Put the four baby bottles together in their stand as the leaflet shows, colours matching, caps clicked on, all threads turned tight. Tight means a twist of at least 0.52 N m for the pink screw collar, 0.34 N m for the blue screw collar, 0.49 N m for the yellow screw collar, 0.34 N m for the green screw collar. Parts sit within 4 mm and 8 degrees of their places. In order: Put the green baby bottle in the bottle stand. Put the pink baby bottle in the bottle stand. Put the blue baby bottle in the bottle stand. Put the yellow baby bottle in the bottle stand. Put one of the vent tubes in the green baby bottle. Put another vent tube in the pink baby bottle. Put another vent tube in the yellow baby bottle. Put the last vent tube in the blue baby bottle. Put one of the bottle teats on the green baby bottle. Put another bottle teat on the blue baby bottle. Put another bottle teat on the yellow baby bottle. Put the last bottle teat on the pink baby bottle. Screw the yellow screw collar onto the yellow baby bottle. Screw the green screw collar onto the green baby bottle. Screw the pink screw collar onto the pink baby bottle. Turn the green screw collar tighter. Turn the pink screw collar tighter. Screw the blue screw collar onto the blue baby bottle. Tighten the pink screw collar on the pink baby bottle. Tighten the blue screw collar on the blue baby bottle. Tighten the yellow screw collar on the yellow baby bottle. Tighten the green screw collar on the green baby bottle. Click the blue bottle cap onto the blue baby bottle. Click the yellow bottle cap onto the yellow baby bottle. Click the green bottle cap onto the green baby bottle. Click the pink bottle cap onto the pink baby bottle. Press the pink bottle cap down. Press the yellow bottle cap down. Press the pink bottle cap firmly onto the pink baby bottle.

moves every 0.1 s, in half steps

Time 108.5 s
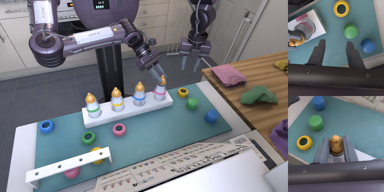C548 R527630387562561451438500422025e427580363 L552616390500600500599500486039e582528454

R496516501502500501509
R498516501501500502509
R498502499500500500509
hold
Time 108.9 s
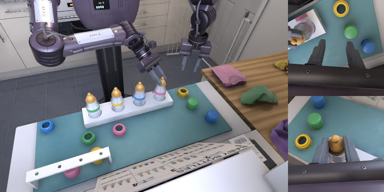C548 R527633386561562451438500422028e428579362 L553617389500600500599500486039e582529454

R495498503500500500509
hold
R498498501500500500509
R498498499500500500540 L498498501500500500531
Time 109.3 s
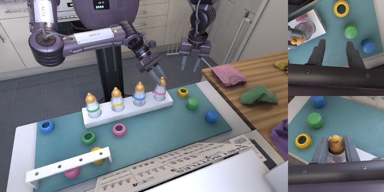C548 R526633387561562451438500422036e428579362 L552616390500600500599500486039e582529454

R498498501500500500540
R498498501500500500527 L498498501
hold
hold
